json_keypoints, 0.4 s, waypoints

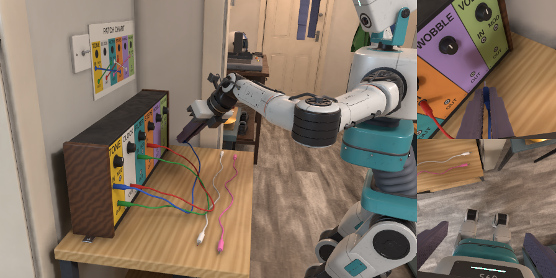R 304 28 427, 0 0 -100, 0 -100 0, 128. L 567 344 115, 68 -8 -73, -32 -92 -20, 11. Camera 27 1216 499, 43 -83 -35, -88 -47 4
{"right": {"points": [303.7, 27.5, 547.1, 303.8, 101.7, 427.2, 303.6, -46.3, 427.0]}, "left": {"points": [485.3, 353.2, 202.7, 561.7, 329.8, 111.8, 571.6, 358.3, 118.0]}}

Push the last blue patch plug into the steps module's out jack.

{"right": {"points": [303.9, 27.5, 547.1, 304.0, 101.7, 427.2, 303.8, -46.3, 426.9]}, "left": {"points": [505.3, 354.1, 198.4, 585.1, 380.6, 112.2, 583.2, 399.8, 118.8]}}
